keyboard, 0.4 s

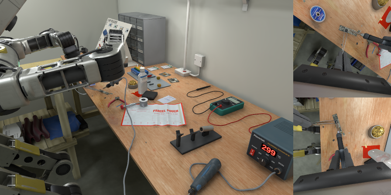R -154 378 893, -13 98 13, 70 0 71, 15. L -292 391 912, 25 97 -1, 79 -21 -57, 2. Base. Camera 460, -1 46 89, 100 2 0

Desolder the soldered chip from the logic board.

R> a1 f1 s1 x14 L> d2 s2 i1 e1 j2 z3
